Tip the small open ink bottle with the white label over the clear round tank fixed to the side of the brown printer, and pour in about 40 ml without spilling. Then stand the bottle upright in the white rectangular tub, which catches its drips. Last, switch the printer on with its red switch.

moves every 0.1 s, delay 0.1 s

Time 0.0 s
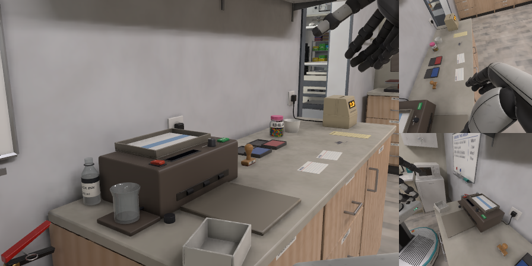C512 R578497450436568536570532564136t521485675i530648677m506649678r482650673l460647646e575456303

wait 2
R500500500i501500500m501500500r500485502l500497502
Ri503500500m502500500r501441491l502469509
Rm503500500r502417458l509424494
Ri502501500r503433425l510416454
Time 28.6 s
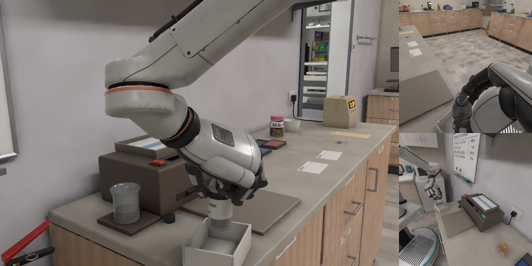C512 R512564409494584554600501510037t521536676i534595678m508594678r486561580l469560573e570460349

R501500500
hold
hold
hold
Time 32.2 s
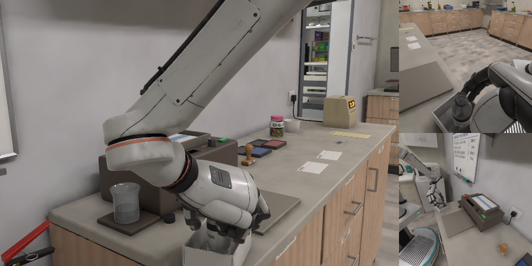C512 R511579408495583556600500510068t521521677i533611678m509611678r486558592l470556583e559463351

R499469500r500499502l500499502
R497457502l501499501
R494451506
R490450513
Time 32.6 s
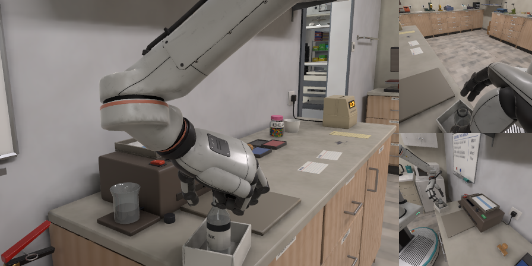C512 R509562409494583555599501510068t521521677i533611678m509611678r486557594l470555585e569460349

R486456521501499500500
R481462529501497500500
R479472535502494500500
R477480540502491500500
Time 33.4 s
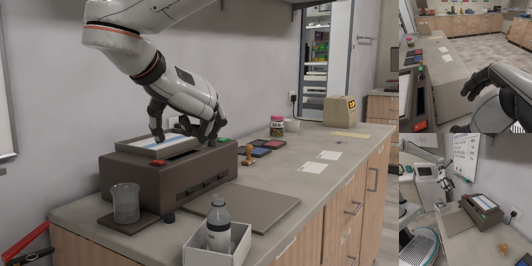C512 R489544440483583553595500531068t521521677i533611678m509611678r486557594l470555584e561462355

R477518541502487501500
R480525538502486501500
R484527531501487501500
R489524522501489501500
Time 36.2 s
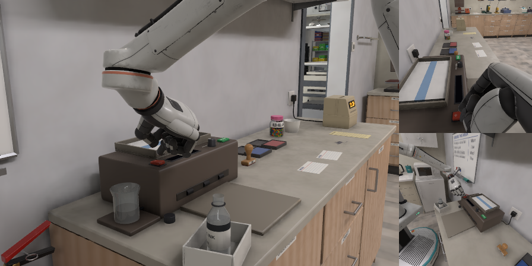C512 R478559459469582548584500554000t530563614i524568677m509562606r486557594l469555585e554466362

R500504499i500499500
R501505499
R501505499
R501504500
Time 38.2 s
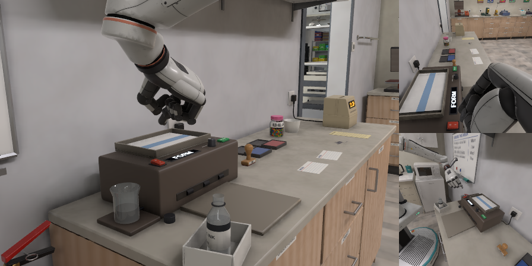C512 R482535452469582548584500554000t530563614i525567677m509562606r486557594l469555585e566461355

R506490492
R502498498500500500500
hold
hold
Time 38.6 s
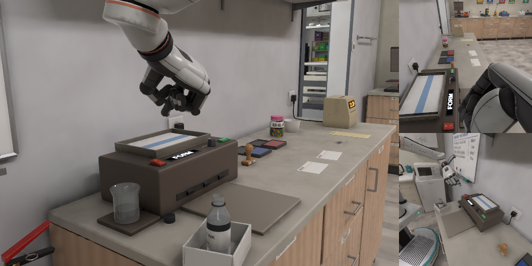C512 R483533450469582548584500554000t530563614i525567677m509562606r486557594l469555585e568461354

Ri500501500
Rt500501508i499513504m499500506r500500501
Rt497489542i498531507m498503528r500497518l500498508
Rt493455561i500563504m497532558r498514554l500501538
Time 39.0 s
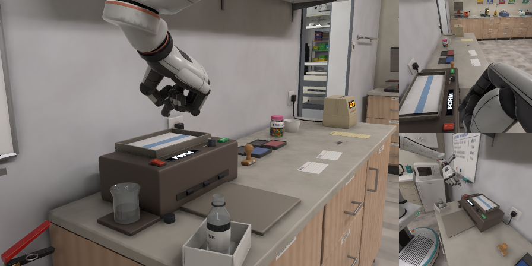C512 R483533450469582548584500554000t530563630i524580680m508561617r486555599l469554587e568461354

Rt492429547i501564498m498576561r496566574l495535565
Rt495439518i505544495m499570537r497589554l489583552
Rt498466499i505521495m500543509r499562520l492585518
Rt500487497i504508498m500521500r501526499l498547495
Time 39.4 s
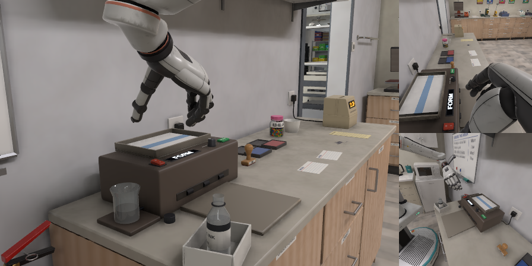C512 R483533450469582548584500554129t522490677i528644678m506637678r482637675l459629654e568461354

Rr500513498l502515494
Ri501503499r500511498l501507497
hold
Rl500503498
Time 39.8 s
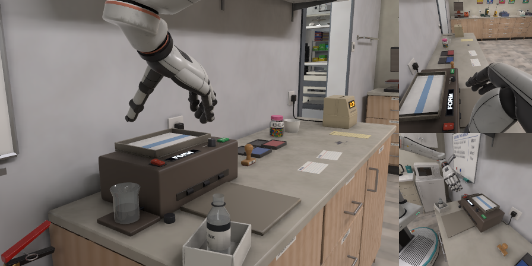C512 R483533450469582548584500554136t522484675i530648677m506649678r482650673l461645647e568461354

hold
hold
hold
Rl499503498
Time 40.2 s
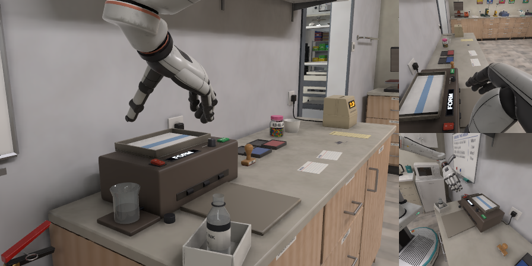C512 R483533450469582548584500554136t522484675i530648677m506649678r482650673l461644648e568461354

hold
hold
hold
hold
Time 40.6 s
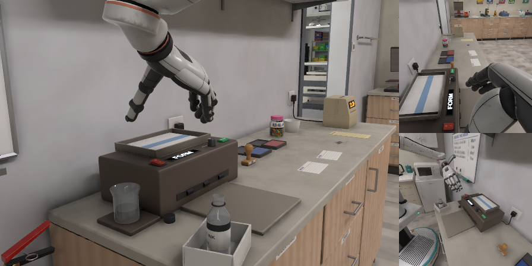C512 R483533450469582548584500554136t522484675i530648677m506649678r482650673l462642648e568461354

hold
hold
hold
hold
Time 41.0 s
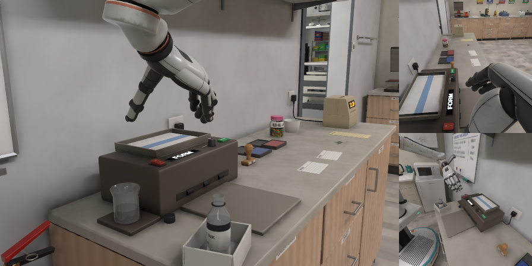C512 R483533450469582548584500554136t522484675i530648677m506649678r482650673l462642648e568461354

done
